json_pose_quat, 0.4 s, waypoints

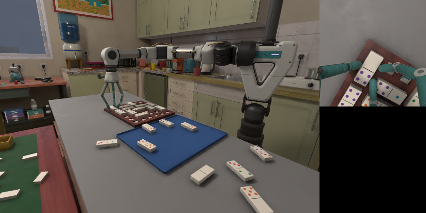R 407 -717 34, 0 0 -100, -97 23 0, 35, tips 0 -32 199, 16 11 198, -17 11 198. Base. Camera 1035 11 330, -80 -52 -30, -55 84 2
{"arm": {"position": [0.407, -0.717, 0.034], "rotation": [0.002, 0.622, -0.783, 0.000], "gripper": 0.035, "thumb": [0.000, -0.032, 0.199], "index": [0.016, 0.011, 0.198], "middle": [-0.017, 0.011, 0.198]}, "base": [0.000, 0.000, 0.000]}

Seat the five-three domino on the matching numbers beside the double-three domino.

{"arm": {"position": [0.431, -0.671, 0.071], "rotation": [0.002, 0.623, -0.782, 0.000], "gripper": 0.047, "index": [0.025, 0.015, 0.199], "middle": [-0.025, 0.014, 0.199]}}
